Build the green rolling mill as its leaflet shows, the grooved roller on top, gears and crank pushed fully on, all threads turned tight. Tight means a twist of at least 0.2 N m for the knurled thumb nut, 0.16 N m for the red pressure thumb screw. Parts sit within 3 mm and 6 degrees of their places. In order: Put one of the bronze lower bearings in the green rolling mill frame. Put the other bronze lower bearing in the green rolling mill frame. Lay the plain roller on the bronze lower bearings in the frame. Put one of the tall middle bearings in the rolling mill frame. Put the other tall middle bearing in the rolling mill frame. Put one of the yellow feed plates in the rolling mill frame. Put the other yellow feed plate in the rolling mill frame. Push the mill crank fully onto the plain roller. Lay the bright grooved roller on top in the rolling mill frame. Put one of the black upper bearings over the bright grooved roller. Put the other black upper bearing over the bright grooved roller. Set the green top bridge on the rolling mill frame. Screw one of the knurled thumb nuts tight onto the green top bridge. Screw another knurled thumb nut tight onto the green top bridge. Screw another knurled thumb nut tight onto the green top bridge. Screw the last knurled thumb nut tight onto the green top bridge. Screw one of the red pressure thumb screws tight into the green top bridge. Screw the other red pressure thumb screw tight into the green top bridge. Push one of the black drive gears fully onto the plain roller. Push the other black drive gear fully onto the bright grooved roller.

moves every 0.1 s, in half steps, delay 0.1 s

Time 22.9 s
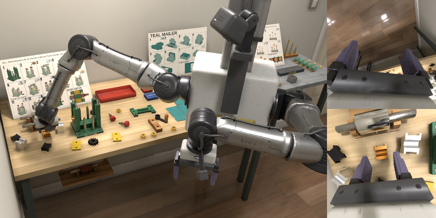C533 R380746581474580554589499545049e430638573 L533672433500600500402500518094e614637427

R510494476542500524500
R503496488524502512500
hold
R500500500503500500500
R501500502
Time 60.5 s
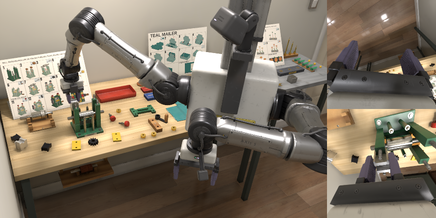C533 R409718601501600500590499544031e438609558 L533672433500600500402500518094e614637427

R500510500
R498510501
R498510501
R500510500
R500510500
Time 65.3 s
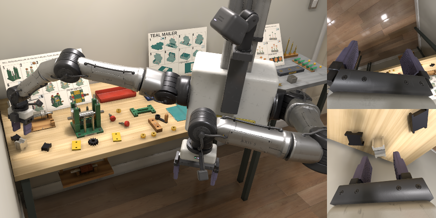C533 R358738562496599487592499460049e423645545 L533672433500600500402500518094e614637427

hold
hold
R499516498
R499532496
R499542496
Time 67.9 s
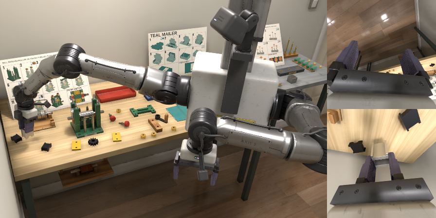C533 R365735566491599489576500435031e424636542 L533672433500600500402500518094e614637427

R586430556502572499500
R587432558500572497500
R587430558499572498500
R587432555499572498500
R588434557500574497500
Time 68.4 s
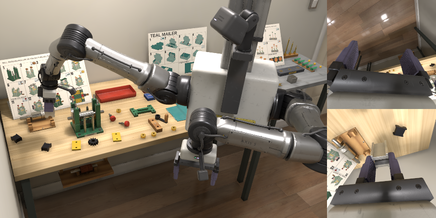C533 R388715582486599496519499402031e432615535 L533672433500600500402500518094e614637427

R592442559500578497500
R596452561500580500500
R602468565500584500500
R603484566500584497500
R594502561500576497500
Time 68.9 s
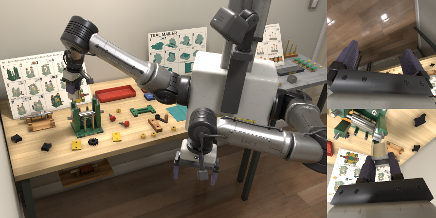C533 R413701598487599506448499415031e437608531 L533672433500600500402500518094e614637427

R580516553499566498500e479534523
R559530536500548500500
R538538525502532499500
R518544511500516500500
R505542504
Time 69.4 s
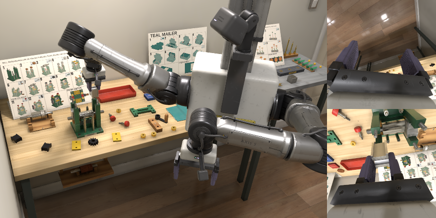C533 R432706610493599512411499454031e432615536 L533672433500600500402500518094e614637427

R500524500
hold
hold
R500500500
hold
R499502498
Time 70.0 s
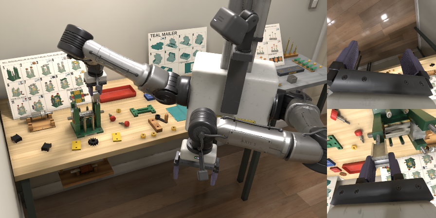C533 R433712611493599512411499455031e431618539 L533672433500600500402500518094e614637427

R499506498500500497500
R500508497
R500510497
R500512500
R500512500
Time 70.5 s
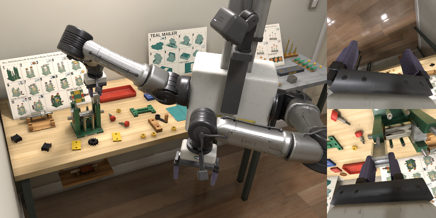C533 R433714610494599512411500455031e430619539 L533672433500600500402500518094e614637427

R500510500
R500510500
R500510500
R498510501
R498510501
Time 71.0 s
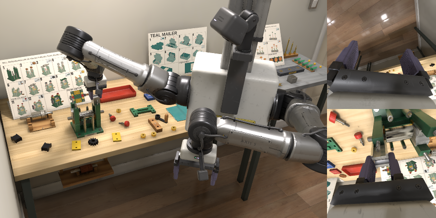C533 R433717610494599512411500455031e430620541 L533672433500600500402500518094e614637427

R500510500
R500510500
R500512500
R500512500
R500510500
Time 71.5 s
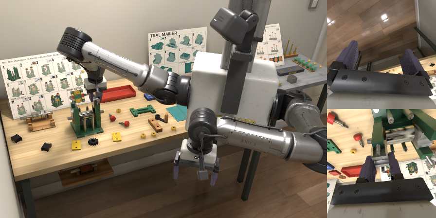C533 R433720610494599512411500455031e429622542 L533672433500600500402500518094e614637427

R498510501
R498510501
R500510500
R500510500
R500512500
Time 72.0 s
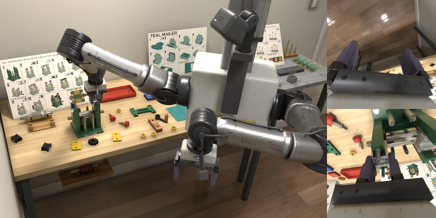C533 R433723610494599512411500455031e428624543 L533672433500600500402500518094e614637427

R500510500
R498510501
R498510501
R500510500
R500510500
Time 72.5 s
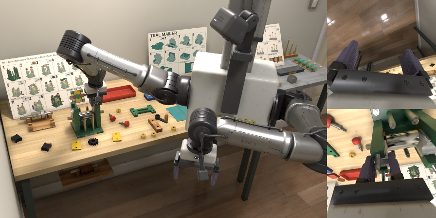C533 R433726610494599512411500455031e428625545 L533672433500600500402500518094e614637427

R500510500
R500512500
R500512500
R500510500
R500506500
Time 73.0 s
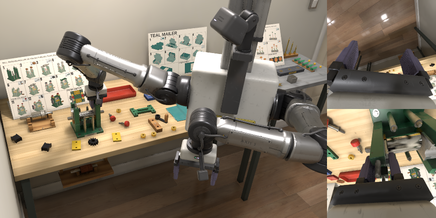C533 R433729610494599512411500455031e427627546 L533672433500600500402500518094e614637427

hold
hold
R500500500500500500510
R500500500500500500507
hold
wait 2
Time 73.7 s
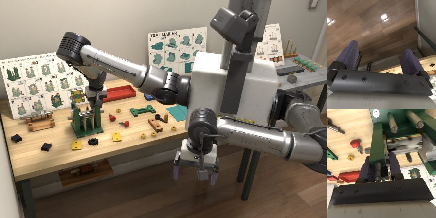C533 R433730610494599512411500455036e427628546 L533672433500600500402500518094e614637427

hold
R500492500500498500540
R500474500500492500540
R502462496497484500540
R512472486496470498540
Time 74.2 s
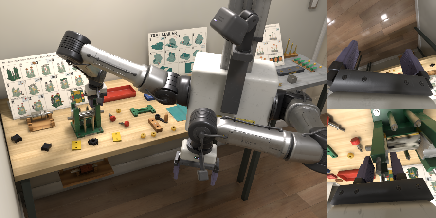C533 R433727610493599512413500451038e428626545 L533672433500600500402500518094e614637427

R530494470496452498540
R552518445495432496533
R567532429495420494500
R573542424496414491500
R568552431496412491500
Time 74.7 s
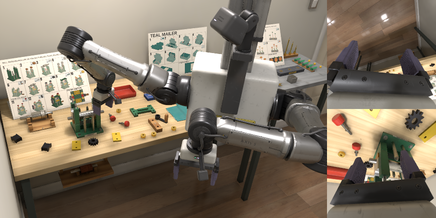C533 R446729598493600504453500412081e429622544 L533672433500600500402500518094e614637427

R556562444497414492500
R541564461500424493500
R522556479500442493500
R509540491499464496500
R502520499499484498500
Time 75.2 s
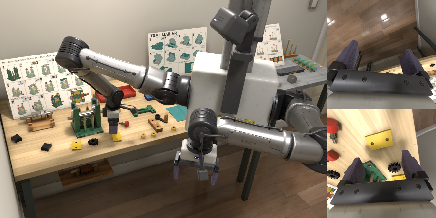C533 R457744586500600499518499402082e425633547 L533672433500600500402500518094e614637427

hold
hold
R500518500
R501536502
R502548503500498500500
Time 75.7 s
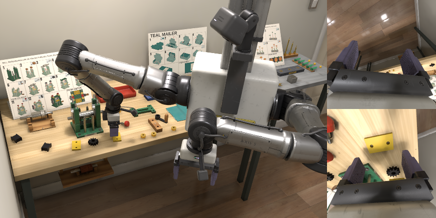C533 R457749586500600499522499402082e425637548 L533672433500600500402500518094e614637427

R501548502
R500540500
R500528500
R500514500
hold
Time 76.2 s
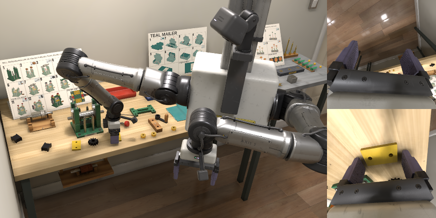C533 R458759587500600499522499403082e423646552 L533672433500600500402500518094e614637427

R500500500
R500500500500500500471
hold
hold
hold
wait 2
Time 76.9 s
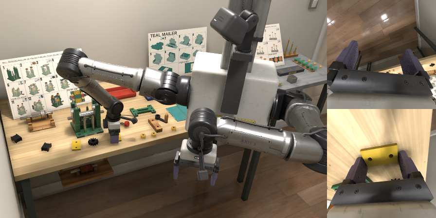C533 R457759587500600499522499403067e423647552 L533672433500600500402500518094e614637427

hold
hold
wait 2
R497476500500492500500
R493448500500480500500
R482418503500458500500
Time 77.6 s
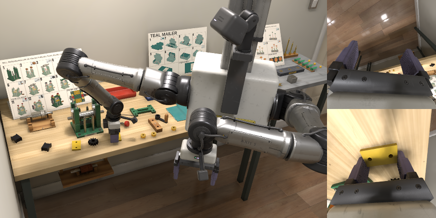C533 R457757587500600499525499403063e423645552 L533672433500600500402500518094e614637427

R476396505500436500500
R471382504500424500500
R466380505500418500500
R456386507500414500500
R441396508500412500500
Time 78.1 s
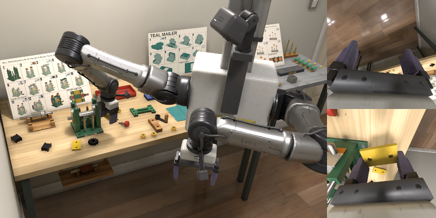C533 R451729588500600499574499433063e429623537 L533672433500600500402500518094e614637427

R421422511500414500500
R412456512500416500500
R429504512500420500500e495506504
R454544509501426502500
R481570504501438502500
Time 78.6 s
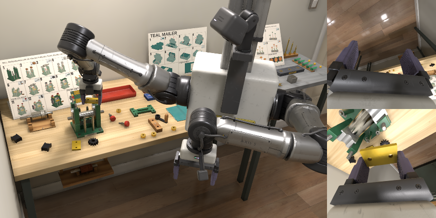C533 R431713590501600500600499507063e434614528 L533672433500600500402500518094e614637427

R493578500500450500500
R500570500500470500500
R502552499501486502500
R500526500
hold
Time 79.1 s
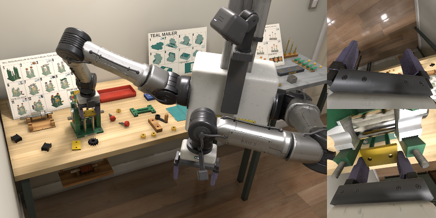C533 R429731591501600501589499545063e429621539 L533672433500600500402500518094e614637427

R499500498
hold
hold
R500504500
R498508501497502500500
R498510501
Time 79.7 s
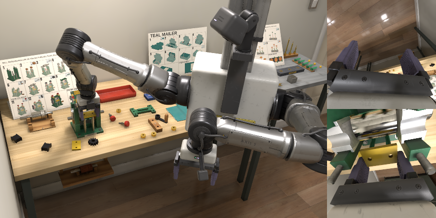C533 R429733591501600501589499545063e429622539 L533672433500600500402500518094e614637427

R498510501
R499512498
R500512500
R500508500
hold
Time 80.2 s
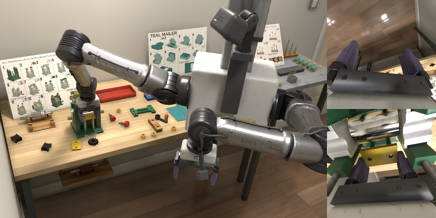C533 R429736591501600500590499544063e428624541 L533672433500600500402500518094e614637427

hold
R500500500500500500510
R500500500500500500508
hold
hold
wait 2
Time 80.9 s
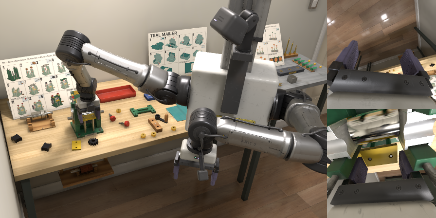C533 R429736591501600500590499544071e428625541 L533672433500600500402500518094e614637427

R500492500
R499474498500498500500
R492458489500490500511
R474452464500470500500
R457454437500446500500e524454448
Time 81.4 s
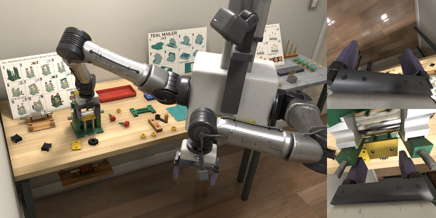C533 R427730589501600500587499549071e429621538 L533672433500600500402500518094e614637427

R444462420500428500500e525458440
R441484419500418500500
R452518434500412500500
R466552453500412500500
R482584476500418500500
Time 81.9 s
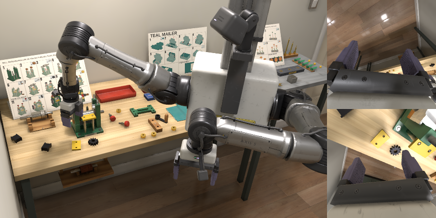C533 R414727570501600501532499595082e435612528 L533672433500600500402500518094e614637427

R492594489498428501500
R499578496498446501500e478546558
R499550498500466503500e486534535
R500522500501486502500e495514516
hold
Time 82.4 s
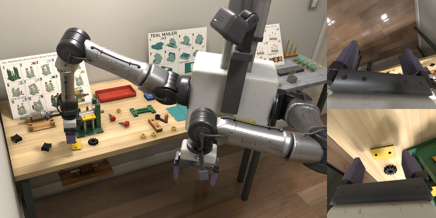C533 R412746567500600501481499598082e429623541 L533672433500600500402500518094e614637427

R500500500500500500500
hold
R500506500
R501524502
R501540502
R501548502500502500500
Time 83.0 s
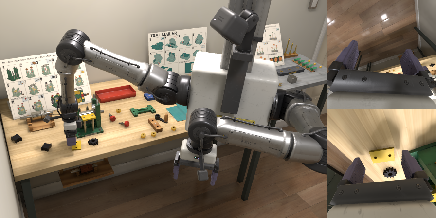C533 R412749567500600501480499598082e428625543 L533672433500600500402500518094e614637427

R500546500
R500536500
R500522500
R500510500
hold
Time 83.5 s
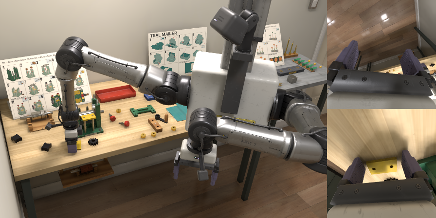C533 R412759567500600501481499598082e425634548 L533672433500600500402500518094e614637427

hold
R500500500500500500471
hold
hold
hold
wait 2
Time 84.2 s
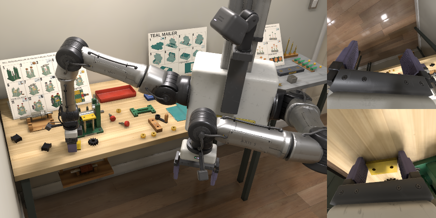C533 R412759567500600501481499598065e425634549 L533672433500600500402500518094e614637427

hold
hold
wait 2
R500476500500504500500
R500448500500510500500
R498418501500522500500
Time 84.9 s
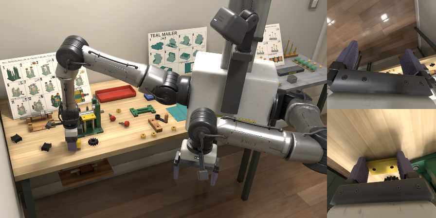C533 R412755567500600501483499599063e426632548 L533672433500600500402500518094e614637427

R500396500500532500500e526426434
R501382502500540500500e534422418
R502380506499542498500e538432416
R503382525499546498500
R504392546500548497500
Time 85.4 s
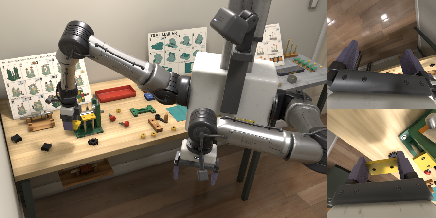C533 R412726569500600500516500599063e434613531 L533672433500600500402500518094e614637427

R505418575500546497500
R505444602500544500500
R507468619500544500500e476530545
R508484623500542500500e467546554
R510500622500544500500e466558565
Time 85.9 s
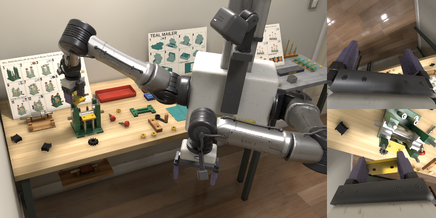C533 R414709593501600500556500583063e435611531 L533672433500600500402500518094e614637427

R510516619502546499500
R507542591503546500500
R504564559501542502500
R503578528500534500500
R500578507502526499500
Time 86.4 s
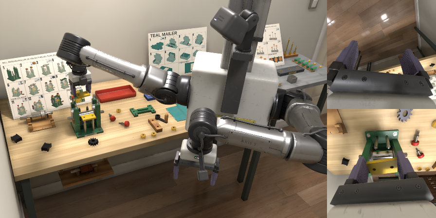C533 R415719617501600500584499554063e427629547 L533672433500600500402500518094e614637427

R499566498501516502500
R500548497
R500526500500502500500
hold
hold
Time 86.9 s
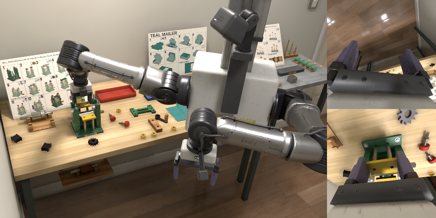C533 R416732617501600500590499544063e425638552 L533672433500600500402500518094e614636427

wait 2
R499504498
R497508500501500502500
R497512500
R500512500
R500512500
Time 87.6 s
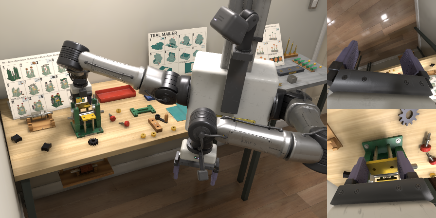C533 R415734617500600501590500544063e425638552 L533672433500600500402500518094e614636427

R500510500
R500506500
hold
R500500500
hold
R499500498500500500510
R500500500500500500508
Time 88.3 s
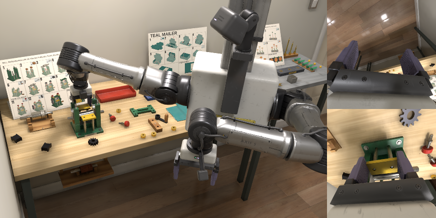C533 R415736617500600501590500544063e424640553 L533672433500600500402500518094e614636427

hold
R500500500
R500498500
R500480500
R500458500
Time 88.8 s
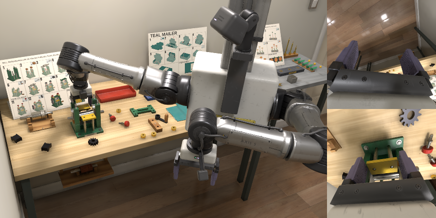C533 R415736617500600501590500544071e424640553 L533672433500600500402500518094e614636427

R500428500
R500406500
R500394500
R499398498499500498500
R500420500
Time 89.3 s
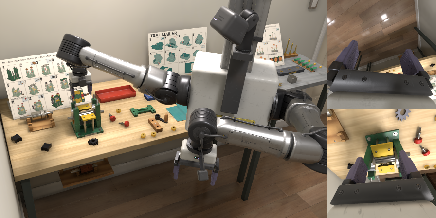C533 R415715617500600501590500544071e427628547 L533672433500600500402500518094e614636427

R500446500e505484484
R500472500
hold
hold
hold
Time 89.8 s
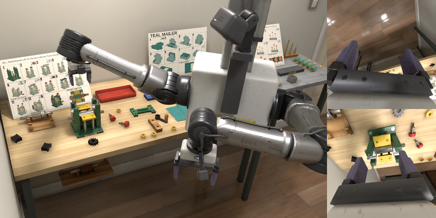C533 R415702617500600501590499544071e428623543 L533672433500600500402500518094e614637427

hold
hold
B501499495
B502498485
R500500500 B503496474
B504495463
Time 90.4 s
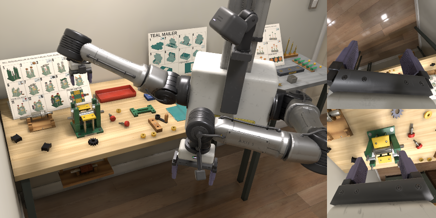C533 R416702620501600500590499543071e428623546 L531672434500600500402500520094e611637426

B505494453
B507492443
B508491436
B509491431
B511491426
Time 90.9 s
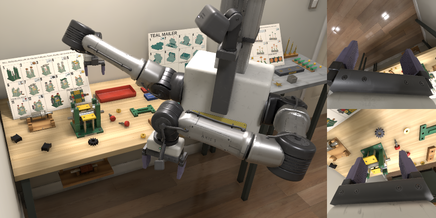C533 R430702646501600500597499525071e428623571 L508672442500600500408500538094e585637419

B512491423
B512491421
B512492423
B513494426
B512495430
